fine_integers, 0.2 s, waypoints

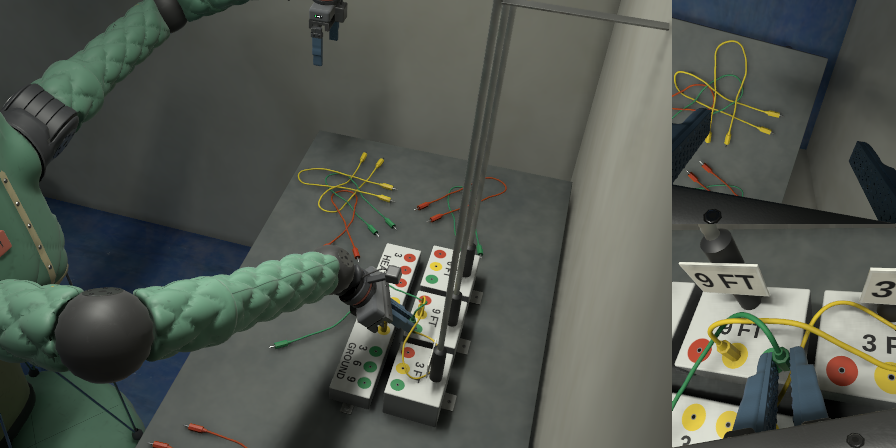R 887 143 100, 68 24 -70, 33 -94 0, 11. L 539 719 303, 0 0 -100, 0 100 0, 110. Base. Camera 1031 -835 1249, -21 71 -68, 95 30 1
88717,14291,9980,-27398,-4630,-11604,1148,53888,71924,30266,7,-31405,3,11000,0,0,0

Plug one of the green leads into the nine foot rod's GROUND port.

89022,15142,10064,-27406,-4624,-11608,0,53911,71944,30236,7,-31410,7,11000,-9,0,-1
